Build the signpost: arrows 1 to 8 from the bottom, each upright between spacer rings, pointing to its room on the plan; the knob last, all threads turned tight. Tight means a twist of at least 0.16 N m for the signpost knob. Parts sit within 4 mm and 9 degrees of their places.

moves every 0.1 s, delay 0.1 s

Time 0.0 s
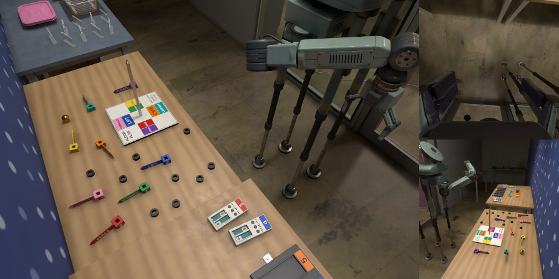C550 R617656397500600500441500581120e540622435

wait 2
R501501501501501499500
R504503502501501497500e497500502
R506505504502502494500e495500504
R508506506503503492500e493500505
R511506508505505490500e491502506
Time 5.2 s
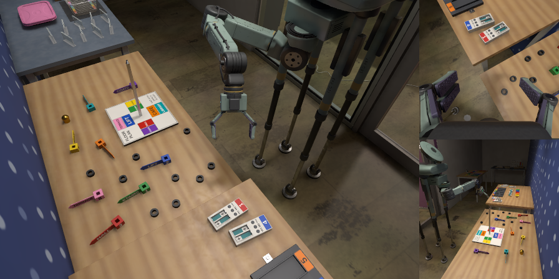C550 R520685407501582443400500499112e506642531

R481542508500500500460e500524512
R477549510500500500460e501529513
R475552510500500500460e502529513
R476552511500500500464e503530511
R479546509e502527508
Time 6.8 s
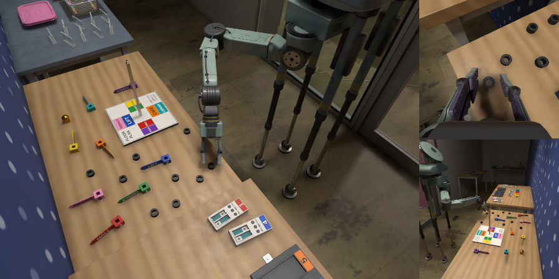C550 R503725415501582443400500498045e508666540

R501507501e500500499
R501513501
R500515501500500500476
R500511500
R500505500
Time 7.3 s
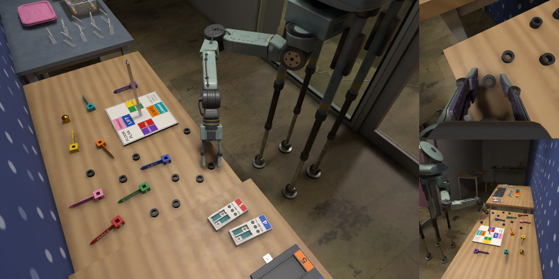C550 R503730415501582443400500498044e508668540

hold
hold
hold
hold
hold
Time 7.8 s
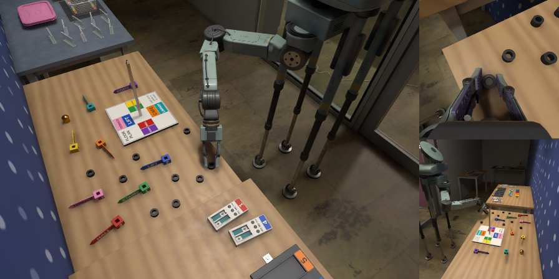C550 R503730415501582443400500498029e508669540

R500496500500500500490
R500490501
R497485503500501500500
R493482506500502500500
R484479511500505500500e504484509
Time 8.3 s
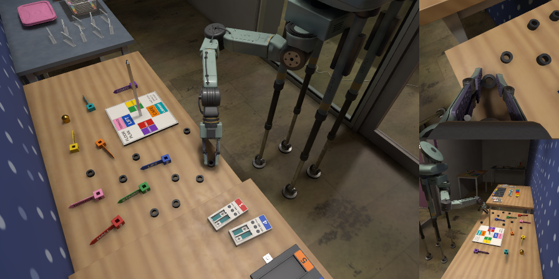C550 R502726416500582443400500499028e508667541

R477475517500507500500
R471471523500509500500
R467467527500510500500
R465466528500511500500e513481520
R464464528500511500500
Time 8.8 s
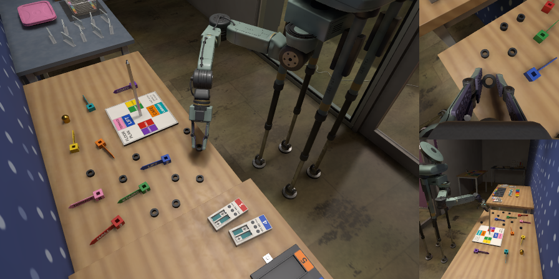C550 R489712427492582443401500513028e512660549

R464464528501511500500
R466463528500511500500
R466462528500511500500e511480511
R467461527500510500500
R468460526500510500500
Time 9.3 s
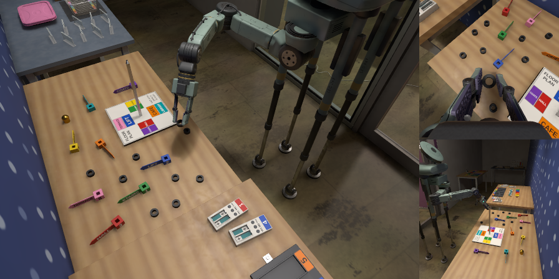C550 R472692441482582446405500532028e519651557

R469460526500510500500
R469458527500511500500e508480504
R470458527500511500500e507477501
R470459526500511501500e507477500
R469460526500511501500e505478497
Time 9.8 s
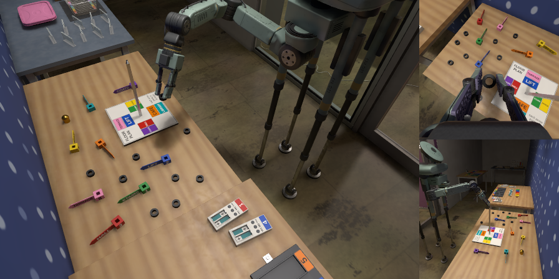C550 R456671455472582450413501549028e523641559

R468462528500513500500
R467464530500514500500
R465468531501516501500e503482494
R462472532501517501500e501482491
R463479531500517501500e496492491
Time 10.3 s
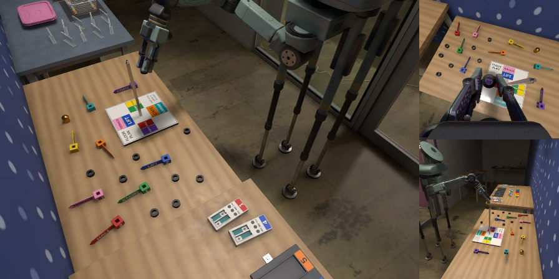C550 R437651472460582460429500571028e525629556

R465486529500516500500e493500491
R471493522500514500500
R476497517500511501500
R483499511501507501500
R489500508500505501500
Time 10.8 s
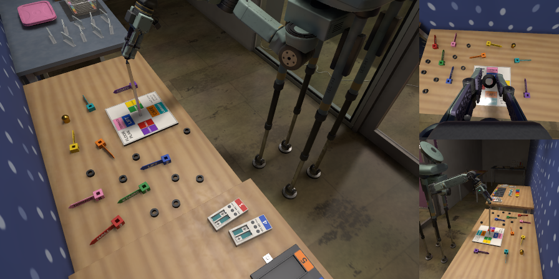C550 R424647483452582469446500584028e522629552

R494501503500503500500
R497502502
hold
R499501500
hold
